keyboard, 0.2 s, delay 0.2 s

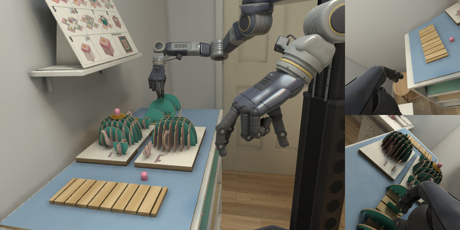R -71 306 1233, 0 100 1, -15 1 -99, 13, tips 15 33 124, 23 61 125, 6 61 125, -10 41 66, -22 39 60. L 137 212 436, 0 100 1, 100 0 10, 96, tips 15 12 123, 24 -105 125, 6 -106 126, -10 -40 66, -21 -39 60. Base. Camera 436, -2 32 95, 100 6 0

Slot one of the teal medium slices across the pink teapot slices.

-
